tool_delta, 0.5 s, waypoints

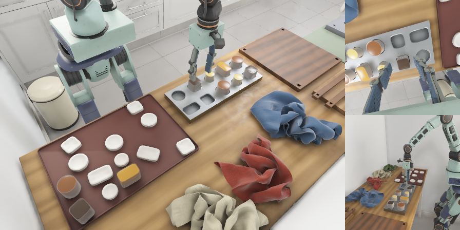R 113 544 635, 1 100 0, -80 0 -60, 63. Base. Camera 669, 2 78 62, 100 -2 0

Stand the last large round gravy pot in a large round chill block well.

R529697500499500500500
